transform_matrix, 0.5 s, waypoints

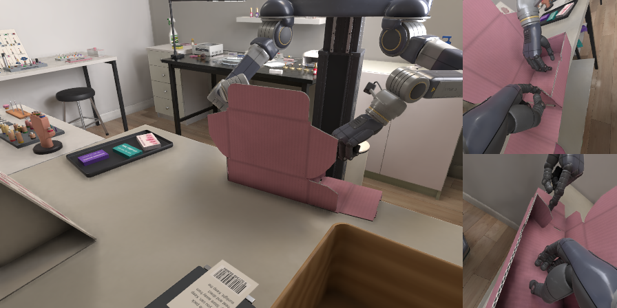R 512 -62 800, -6 -11 -99, 26 96 -13, 26, tips 15 27 124, 21 68 125, 4 68 125, -13 68 122, -27 69 109. L 470 140 845, -4 -3 -100, -59 81 0, 0, tips 33 -78 94, 29 -111 121, 5 -40 64, -10 -38 59, -22 -37 54. Base. Camera 1247 236 1242, -78 -43 -45, -47 88 -2
right matrix: -0.963 0.264 -0.061 0.512 0.270 0.956 -0.115 -0.062 0.028 -0.127 -0.992 0.800; gripper: 0.026; thumb: 0.015 0.027 0.124; index: 0.021 0.068 0.125; middle: 0.004 0.068 0.125; ring: -0.013 0.068 0.122; little: -0.027 0.069 0.109
left matrix: -0.809 -0.586 -0.041 0.470 -0.585 0.810 -0.034 0.140 0.053 -0.003 -0.999 0.845; gripper: 0.000; thumb: 0.033 -0.078 0.094; index: 0.029 -0.111 0.121; middle: 0.005 -0.040 0.064; ring: -0.010 -0.038 0.059; little: -0.022 -0.037 0.054
base: 0.000 0.000 0.000

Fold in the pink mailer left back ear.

right matrix: -0.962 0.263 -0.069 0.512 0.270 0.954 -0.128 -0.063 0.032 -0.142 -0.989 0.793; gripper: 0.033; index: 0.021 0.077 0.127; middle: 0.004 0.073 0.127
left matrix: -0.795 -0.605 -0.042 0.558 -0.604 0.796 -0.036 0.220 0.055 -0.004 -0.998 0.843; thumb: 0.033 -0.078 0.095; index: 0.030 -0.111 0.121; middle: 0.005 -0.039 0.064
